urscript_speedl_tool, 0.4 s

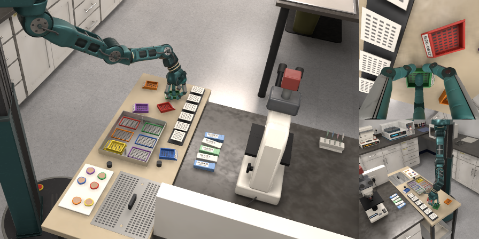R 73 1223 1545, -1 100 0, -93 -1 37, 18, tips 0 -17 152, 15 9 152, -15 8 152. Base. Camera 2136, 5 66 75, 100 -8 0

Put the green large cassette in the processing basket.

speedl(in_tool([0.000, 0.000, 0.013, 0.00, 0.00, 0.00]), a=5)
rq_move(249)
set_thumb([0.000, 0.012, 0.000])
set_index([-0.010, -0.006, 0.000])
set_middle([0.011, -0.005, 0.001])
set_base([0.000, 0.000, 0.000])
